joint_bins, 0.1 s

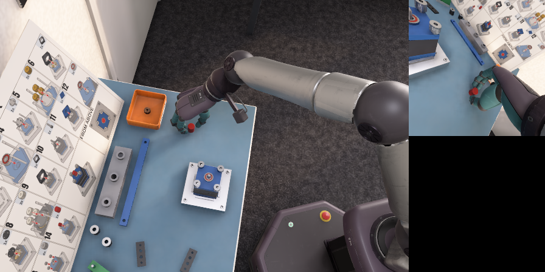R joints 51 42 -9 82 54 49 -94, 460 -417 23, 0 0 -100, 100 5 0, 24, tips 15 28 124, 24 66 125, 6 66 126, -10 41 66, -22 39 59. Torso joints 609. Base. Camera 584 14 925, -15 -40 -91, -97 24 6

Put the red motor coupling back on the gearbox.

128 128 128 128 128 128 128 38 128 128 128 128 128 128 128 128 128 128 128 128 128 128 128 128 128 128 128
